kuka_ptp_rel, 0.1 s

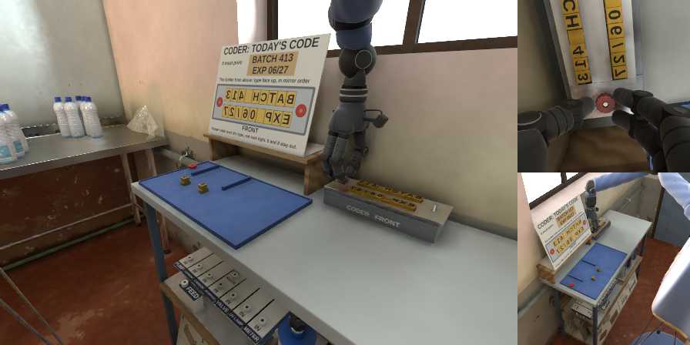R joints 107 34 -120 88 -70 14 -32, 865 -265 76, 1 0 -100, -100 9 -1, 21, tips 0 -23 176, 15 20 177, -15 21 178. Torso joints 639. Base. Camera 313 -606 320, 58 73 -36, 78 -63 -2

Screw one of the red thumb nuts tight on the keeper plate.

PTP_REL {A1 0.83, A2 -0.35, A3 -1.39, A4 0.26, A5 1.09, A6 0.69, A7 -9.49}
GRIP(21.4)
SET_torso({t1 -0.9})
